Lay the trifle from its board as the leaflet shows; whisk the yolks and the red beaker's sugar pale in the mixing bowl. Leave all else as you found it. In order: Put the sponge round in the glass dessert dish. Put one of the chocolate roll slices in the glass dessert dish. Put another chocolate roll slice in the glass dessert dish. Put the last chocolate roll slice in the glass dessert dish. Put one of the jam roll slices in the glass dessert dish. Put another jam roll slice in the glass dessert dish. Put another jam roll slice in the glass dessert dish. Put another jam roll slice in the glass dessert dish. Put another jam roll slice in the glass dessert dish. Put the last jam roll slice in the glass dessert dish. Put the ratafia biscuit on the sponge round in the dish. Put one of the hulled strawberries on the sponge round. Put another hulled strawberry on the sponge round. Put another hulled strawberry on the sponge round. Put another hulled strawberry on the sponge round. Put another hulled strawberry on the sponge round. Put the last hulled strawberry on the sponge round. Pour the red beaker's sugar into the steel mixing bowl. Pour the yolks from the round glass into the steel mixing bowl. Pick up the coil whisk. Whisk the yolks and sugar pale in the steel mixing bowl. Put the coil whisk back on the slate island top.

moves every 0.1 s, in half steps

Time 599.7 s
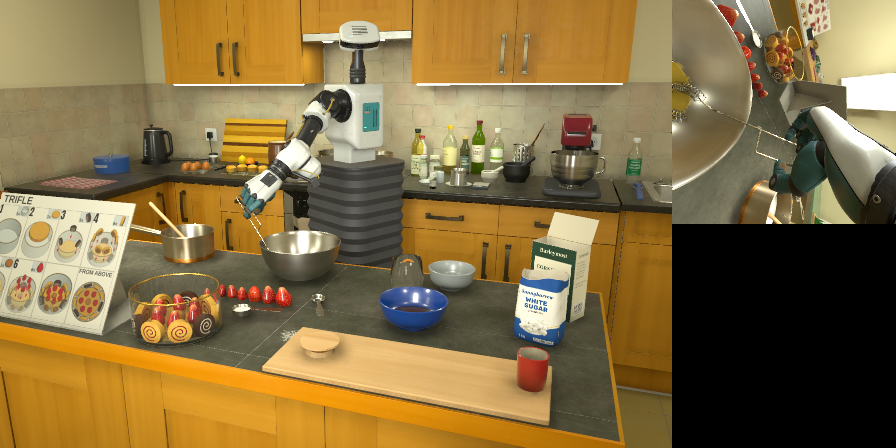C515 R436602645445583513471496404020t517522607i517570608m506545562r490543556l478542551e459579740

R581520451479476479500t499505498i501492497
R568512523513500476500t500506497i502491496
R503492589544524490500t500508497i502489496
R446476565527522513500t500509496i502488495
R420474484484500530500
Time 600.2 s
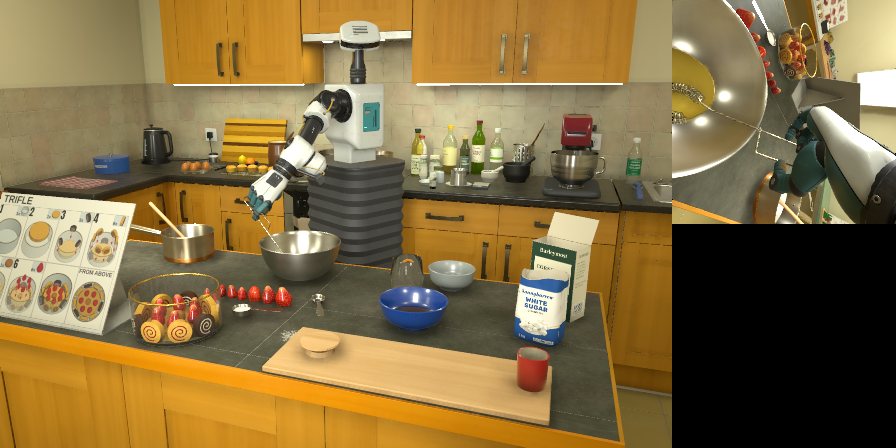C515 R442603652453585524467509406020t517522607i517570608m506545562r490543556l478542551e460579740

R476494436465482515500
R567518440470474484500
R581516499503492475500
R522496574538520488500
R461480580538526505500
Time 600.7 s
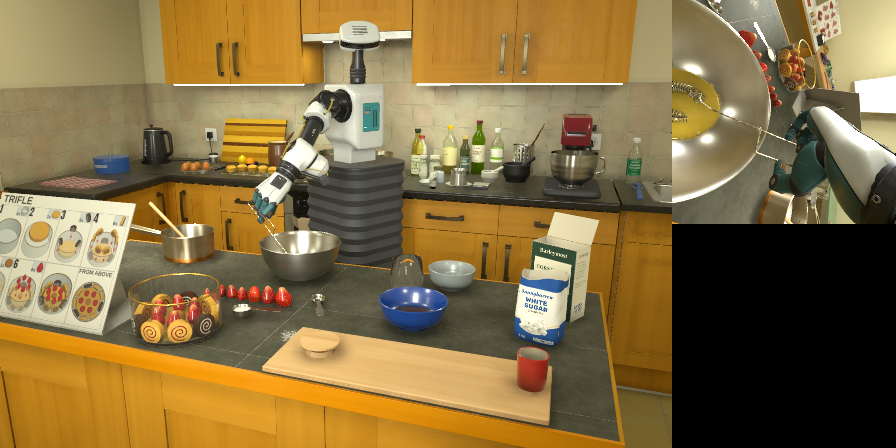C515 R446605647455588517472504404020t517522607i517570608m506545562r490543556l478542551e462580740

R425476509498508524500
R452486446466486522500
R540510435466474494500t500508497i502489496
R584518479493484476500t500510496i502488495
R546504553528510480500t500508497i502489496
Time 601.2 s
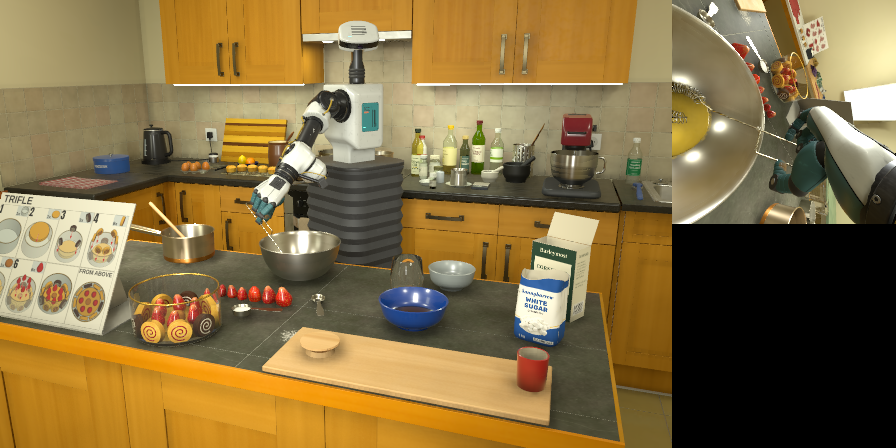C515 R446605643454588508477497403020t517522607i517570608m506545562r490543556l478542551e461581741

R479484590544528499500t500509496
R432476533511514520500i502488495
R434480458471492528500
R510502431465478504500t500508497i502489496
R581520457482478479500t500509496i502488495
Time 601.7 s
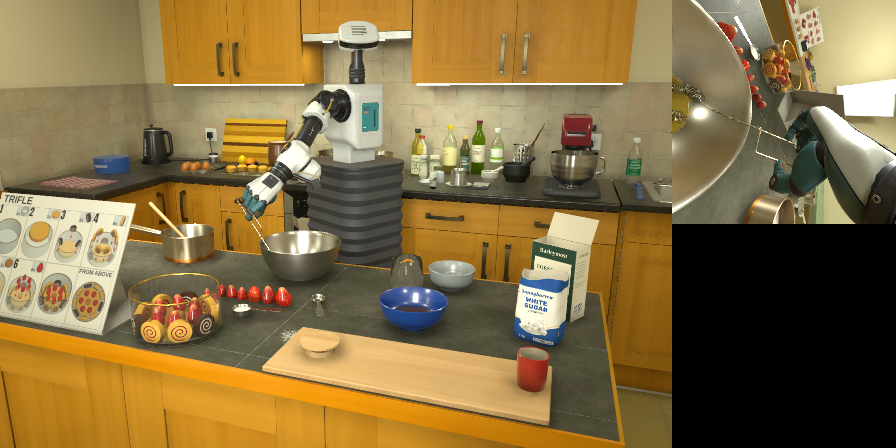C515 R438603643447584508474493404020t517523607i517570608m506545562r490543556l478542551e459580741

R562510529517502478500
R496490590544526493500
R442474557524520513500
R422476478481498530500
R484496435463482514500i502489495
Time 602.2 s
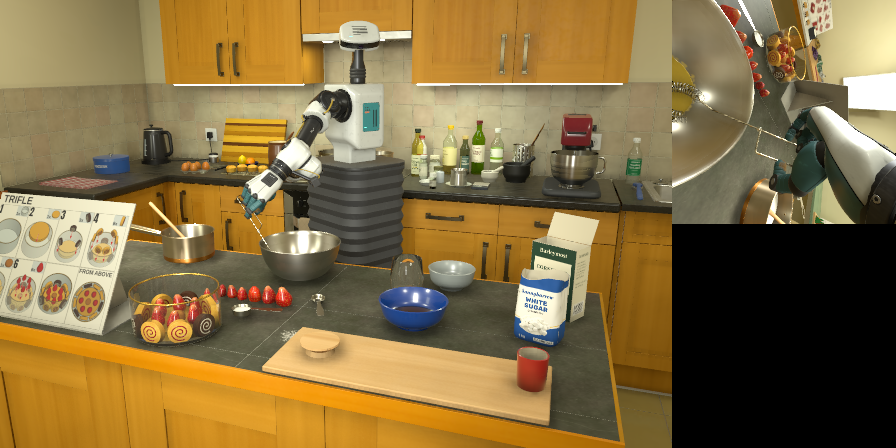C515 R435602646445582514471497404020t517523607i517570608m506545562r490543556l478542551e458579741

R573520443473476481500
R578514505506494475500i502488495
R518494581541520488500
R456478577535524507500
R419474501493506527500
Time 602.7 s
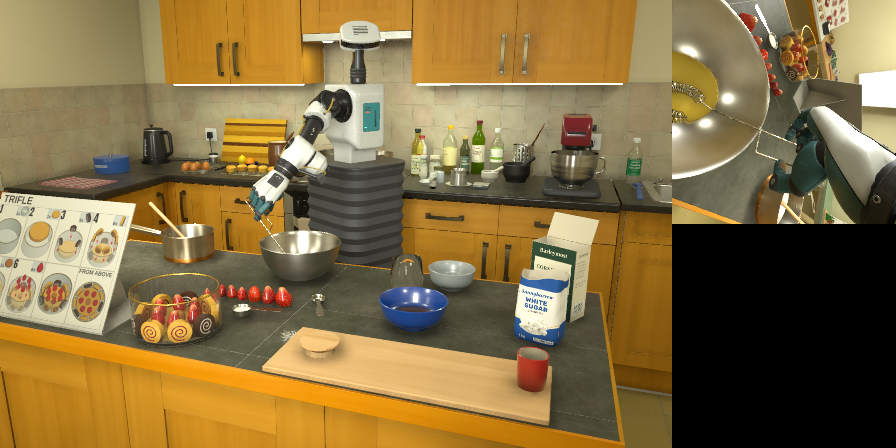C515 R441603651452585523467508406020t517523607i517570608m506545562r490543556l478542551e460579740

R457488442464486521500
R551514435469474491500t500508497i502489496
R585518484496486476500t500510496i502488495
R536500560531514483500
R472482589542528500500
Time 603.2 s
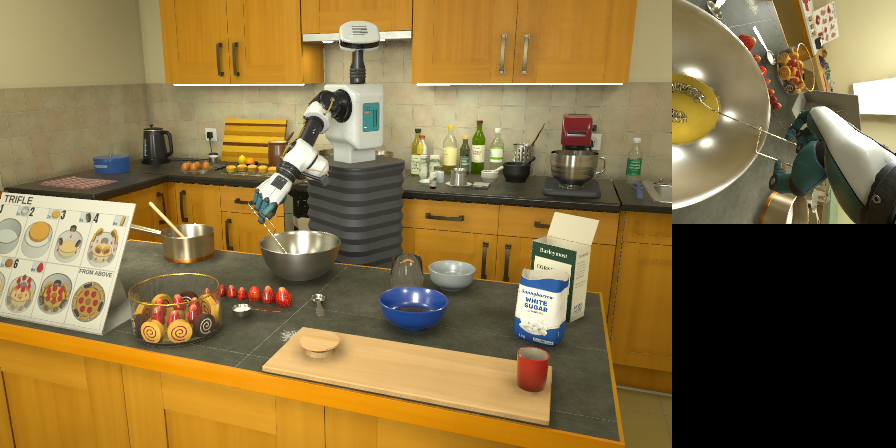C515 R445605649455587519471506405020t517523607i517570608m506545562r490543556l478542551e461580740

R429476525507512521500
R438482454470490527500
R519506434465476501500t500508497i502489496
R584520465486480477500t500509497i502488495
R558508536521506479500
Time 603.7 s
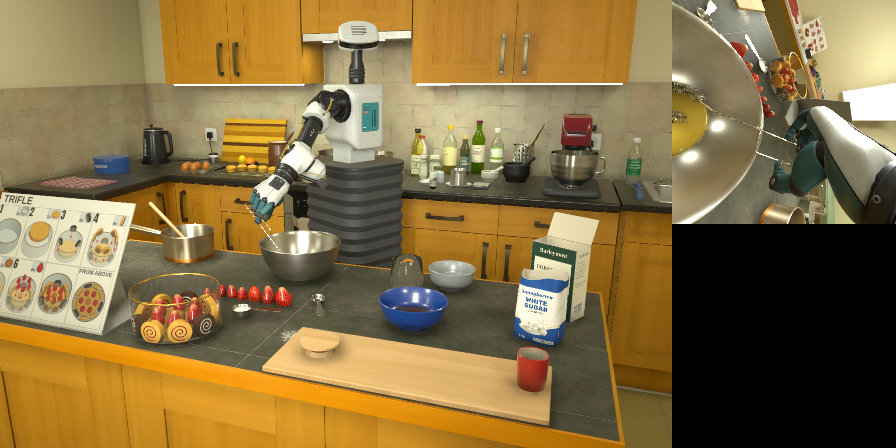C515 R446606642453588507477495403020t517522607i517569608m506545562r490543556l478542551e461581741

R491486590545526495500t500510496
R439474549518518516500
R424478471477496528500
R491498433463480511500t500508497i502489496
R577520447476476481500t500509496i502489495
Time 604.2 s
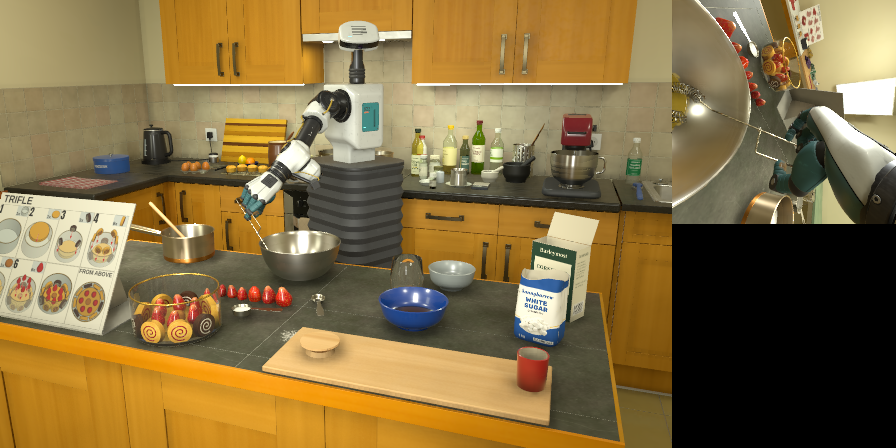C515 R439604642448585507475493403020t517522607i517569608m506545562r490543556l478542551e459579741

R573514515510496476500i502488495
R511492585543522489500
R448476570532524510500t500510496
R419474489488502528500
R467492437464484518500
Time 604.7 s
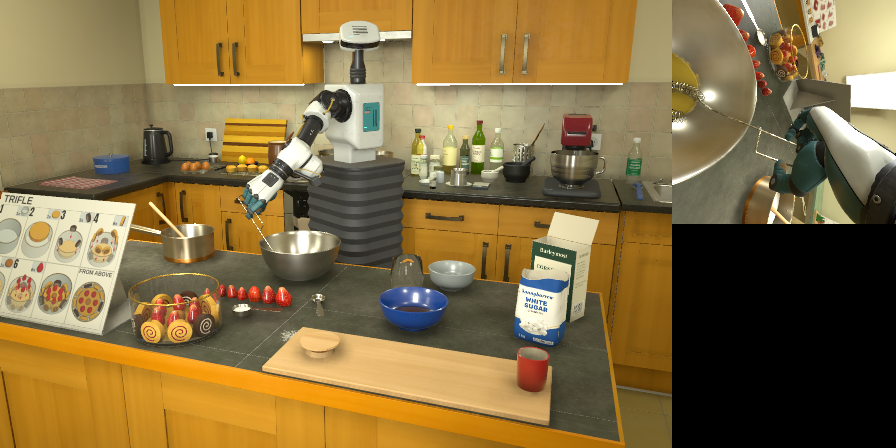C515 R438602649448583520468503405020t517523607i517570608m506545562r490543556l478542551e459579740

R559516437468474487500t500508496i502489495
R583516494500490475500t500510496i502488495
R528496568535516485500
R465480585540526503500
R426476516501510524500
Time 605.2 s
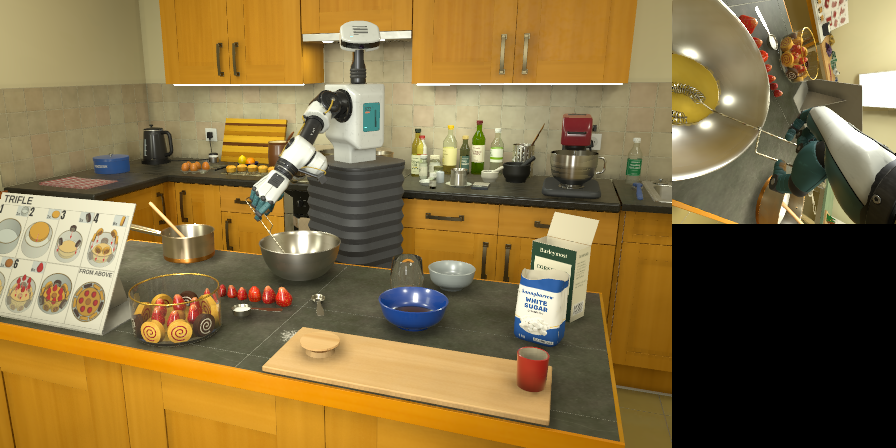C515 R442603652453585524467509406020t517523607i517570608m506545562r490543556l478542551e460579740

R445486450469488525500
R532508432466476497500t501508496i502489495
R584520471489482474500t501510496i502488495
R552506544524508479500
R484486592545526498500
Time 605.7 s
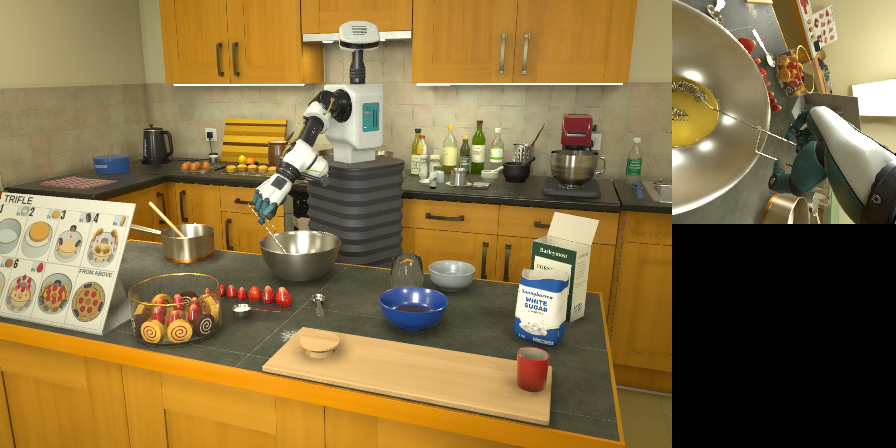C515 R446605648455588518472505404020t518522607i517569608m506545562r490543556l478542551e461580740

R436474540515516519500
R430478463474494528500
R501500432463478508500t499508497i502490496
R578520451478478480500t499509496i502489495
R568512523514500477500i502488494
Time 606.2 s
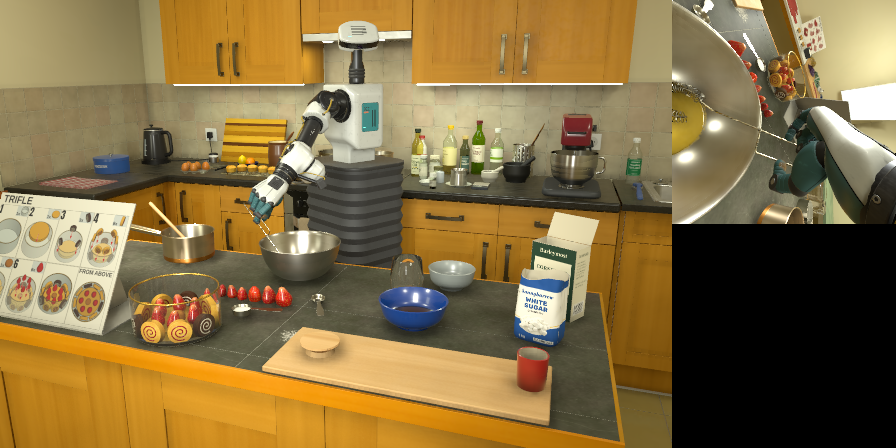C515 R446605641453588506477494403020t517522607i517570608m506545562r490543556l478542551e461581741

R503490589545524492500i502488495
R444476563527522513500i502489495
R420474484483500528500i502488495
R472494435463482517500
R566516438470474484500i502489495
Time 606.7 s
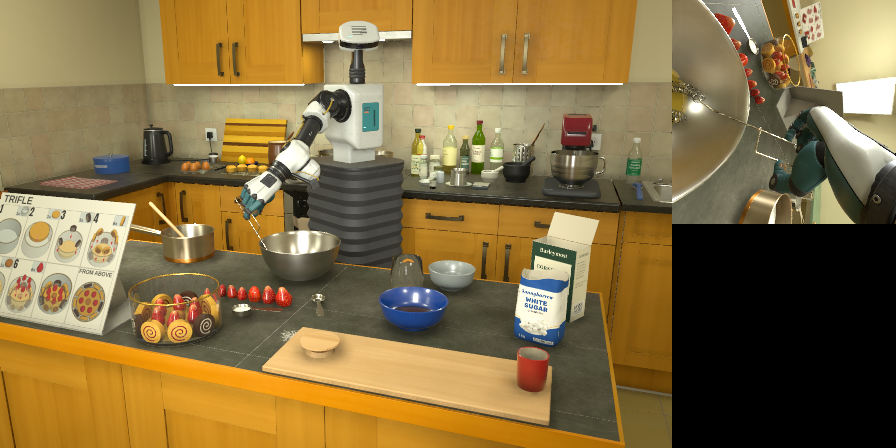C515 R438603643447584508475493404020t517522607i517570608m506545562r490543556l478542551e459579741

R581516499503492475500i502488495
R523496575538518488500
R460480582540526506500
R424474508498508524500
R450486446467488521500
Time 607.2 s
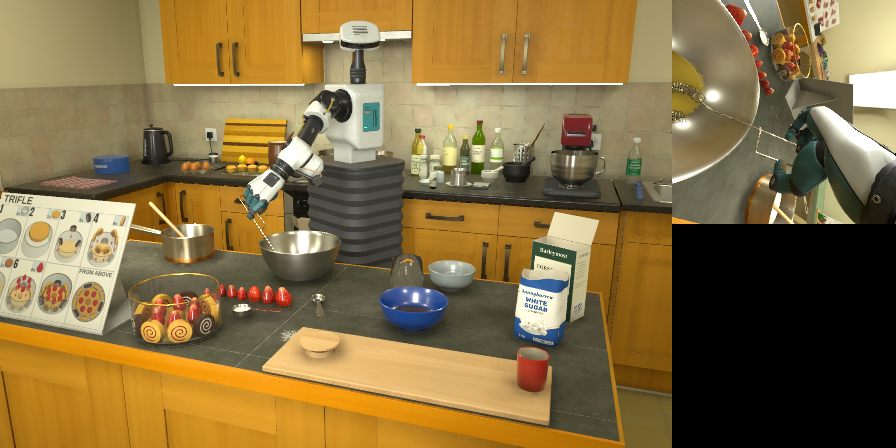C515 R439603650449584521468505405020t517523607i517570608m506545562r490543556l478542551e459579740

R540510435466476494500t500508497i502489495
R582518467485480479500t500510497i502488495
R537500517509500489500t500508497i502489496
R478484544518514504500t500509496i502489495
R469484534514512506500i502488495
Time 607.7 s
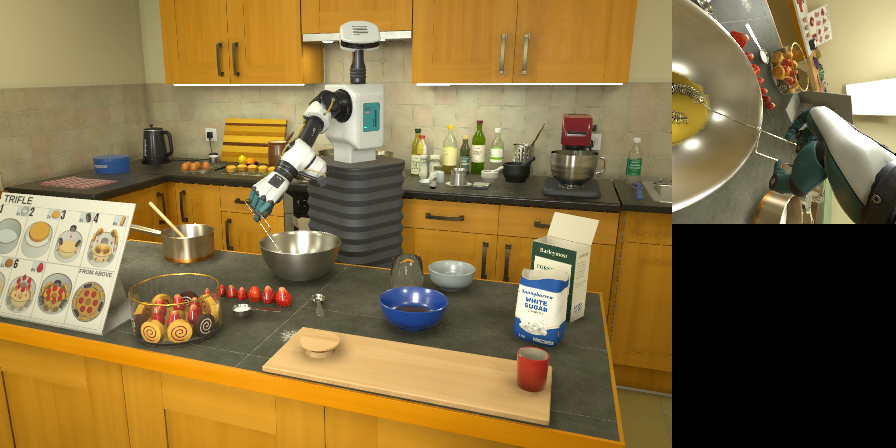C515 R442603646451586513473499404020t517522607i517569608m506545562r490543556l478542551e460580741

Rt500508496i502489495
R497496506500502500500t500505498i501493497
R503496503t500503498i501494498
hold
hold
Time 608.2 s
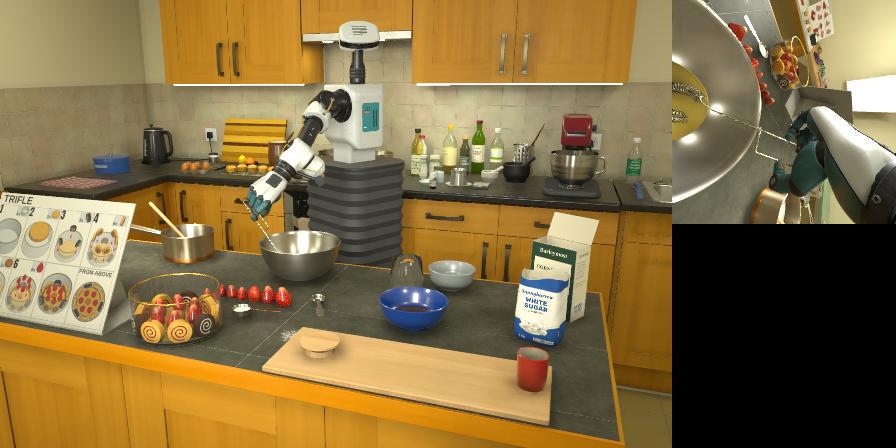C515 R442603647451586515471500404020t517522607i517570608m506545562r490543556l478542551e460580740

R505496537518508496500
R504496558530514493500
R472488514504504510500t499504498i501493497
R450484449469488525500t499505498i501492497
R506502429462478507500t499504498i501493497
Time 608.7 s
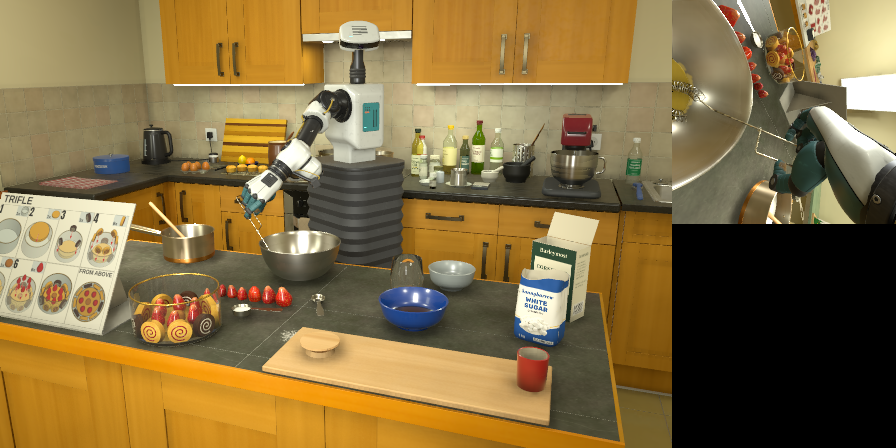C515 R437602648446583517470499405020t517522607i517570608m506545562r490543556l478542551e459579741

R580520453478478477500t500505498i502492497
R568512520513498476500t500506497i502491496
R502492588544524490500t500508497i502489495
R446476562527522513500t500509497i502488495
R421476482483500528500t500510496i502488494
